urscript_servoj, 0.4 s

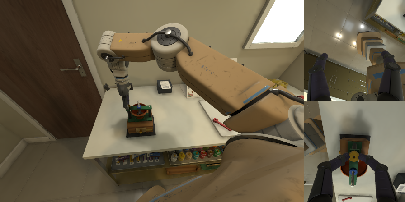R joints 108 3 -119 50 -80 32 165, 499 -186 187, -2 1 -100, 87 -50 -2, 18, tips 0 -18 146, 0 16 146. L joints 170 22 -143 100 -77 65 -130, 317 299 438, 0 0 -100, 0 -100 0, 126, tips 0 75 146, 0 -74 147. Torso joints 516. Base. Head -36 42. Camera 88 -48 592, 60 -44 -67, -58 -81 0
servoj([1.8833, 0.0524, -2.0736, 0.8675, -1.3986, 0.5533, 2.8757]) # right
rq_move(219) # right
set_thumb([0.000, -0.018, 0.146]) # right
set_index([0.000, 0.016, 0.146]) # right
servoj([2.9606, 0.3781, -2.4881, 1.7406, -1.3497, 1.1391, -2.2688]) # left
rq_move(0) # left
set_thumb([0.000, 0.075, 0.146]) # left
set_index([0.000, -0.074, 0.147]) # left
set_torso([0.516])
set_base([0.000, 0.000, 0.0000])
set_head([-0.6231, 0.7292])

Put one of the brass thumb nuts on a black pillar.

servoj([1.8983, 0.0669, -2.0728, 0.9055, -1.3852, 0.5478, 2.8058]) # right
rq_move(230) # right
set_thumb([0.000, -0.019, 0.146]) # right
set_index([0.000, 0.017, 0.146]) # right
servoj([2.9615, 0.3785, -2.4881, 1.7414, -1.3500, 1.1392, -2.2687]) # left
set_base([0.000, 0.000, 0.0005])
